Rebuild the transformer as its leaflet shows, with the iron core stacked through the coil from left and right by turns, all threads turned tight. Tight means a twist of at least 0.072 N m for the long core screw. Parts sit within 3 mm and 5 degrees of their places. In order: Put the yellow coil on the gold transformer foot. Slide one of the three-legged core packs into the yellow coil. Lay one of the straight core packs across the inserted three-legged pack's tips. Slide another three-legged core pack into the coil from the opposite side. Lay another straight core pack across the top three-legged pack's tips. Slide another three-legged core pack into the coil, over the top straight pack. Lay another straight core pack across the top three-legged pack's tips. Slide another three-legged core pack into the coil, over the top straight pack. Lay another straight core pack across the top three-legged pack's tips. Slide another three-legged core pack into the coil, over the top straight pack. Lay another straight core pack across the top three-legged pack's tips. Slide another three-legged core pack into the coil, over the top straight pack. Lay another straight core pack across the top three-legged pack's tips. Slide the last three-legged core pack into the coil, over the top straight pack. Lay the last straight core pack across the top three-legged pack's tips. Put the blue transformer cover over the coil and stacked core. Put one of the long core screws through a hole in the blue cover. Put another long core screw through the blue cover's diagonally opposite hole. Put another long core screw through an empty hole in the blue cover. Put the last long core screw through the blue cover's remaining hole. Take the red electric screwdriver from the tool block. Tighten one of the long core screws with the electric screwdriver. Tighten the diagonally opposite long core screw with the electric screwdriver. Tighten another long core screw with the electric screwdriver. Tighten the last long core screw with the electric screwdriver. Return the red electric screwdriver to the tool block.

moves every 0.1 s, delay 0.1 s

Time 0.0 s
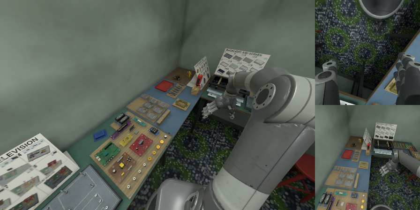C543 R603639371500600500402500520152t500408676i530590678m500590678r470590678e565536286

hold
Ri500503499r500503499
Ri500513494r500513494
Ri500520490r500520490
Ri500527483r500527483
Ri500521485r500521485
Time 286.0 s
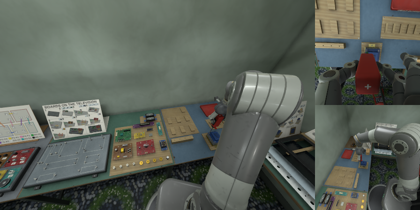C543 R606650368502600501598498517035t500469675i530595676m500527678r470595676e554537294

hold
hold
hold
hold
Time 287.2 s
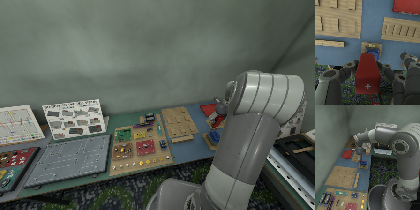C543 R605650367502600501597498523035t500469675i530595676m500527678r470595676e554537293

R508482493500501500500
R516484485500502500500
R527493478500503501500
R534497472500503501500t500525491m500463484
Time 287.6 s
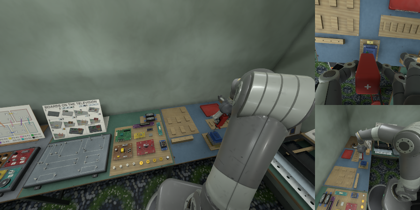C543 R612644361502600501598498520035t500469675i530595676m500527678r470595676e555535289

R532498471500503500500
R526499476
R517501486499501500500
R510502492
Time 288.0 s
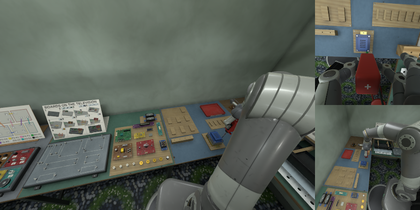C543 R624644351501600501599499517035t500469675i530595676m500527678r470595676e559535287

R504501496500501499500
hold
hold
Rt500524491m500464484
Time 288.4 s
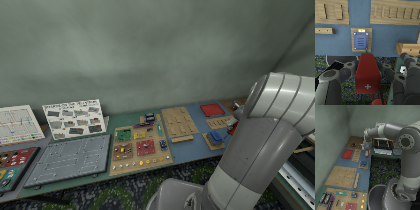C543 R625645350502600501599498516035t500469675i530595676m500527678r470595676e559535287

R500500501
R500503501
R499507501499499500500
R499509500
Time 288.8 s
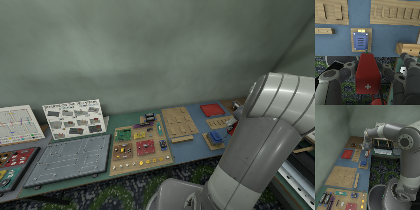C543 R625647351502600500599498517035t500469675i530595676m500527678r470595676e559535288

R500508500
R500506500
R500504500
R499505500t500524491m500462483
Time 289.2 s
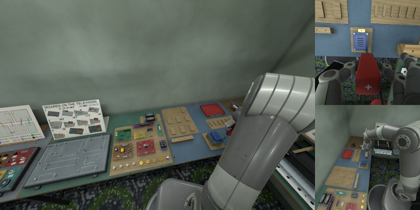C543 R625649351502600500598498517035t500469675i530595676m500528678r470595676e560536290

hold
R500504499500500500500
R500504499
hold
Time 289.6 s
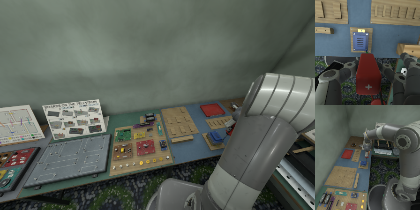C543 R625649351502600501598498517035t500469675i530595676m500528678r470595676e560536289

hold
hold
hold
hold
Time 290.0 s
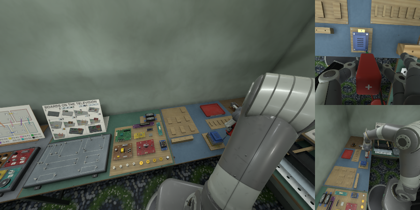C543 R625649351502600501598498517035t500469675i530595676m500528678r470595676e560536289

hold
hold
R499504500
hold
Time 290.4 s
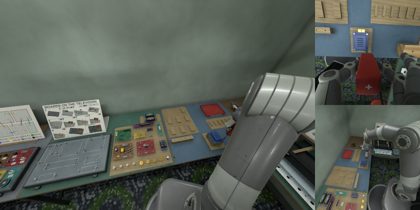C543 R625649351502600501598498517035t500469675i530595676m500528678r470595676e560536289

R500504499
R500504499
hold
hold
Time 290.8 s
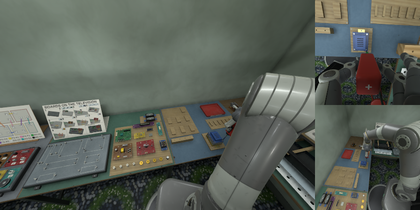C543 R625649351502600501598498517035t500469675i530595676m500528678r470595676e560536289

hold
hold
hold
hold
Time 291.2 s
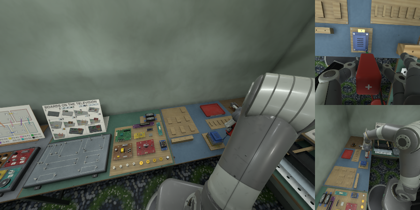C543 R625650351502600501598498517035t500469675i530595676m500528678r470595676e560536289

R500504499
hold
hold
R499504500
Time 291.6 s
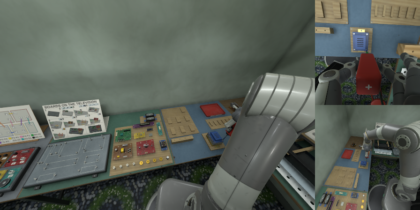C543 R625650351502600501598498517035t500469675i530595676m500528678r470595676e560536289

hold
hold
R500504499
hold
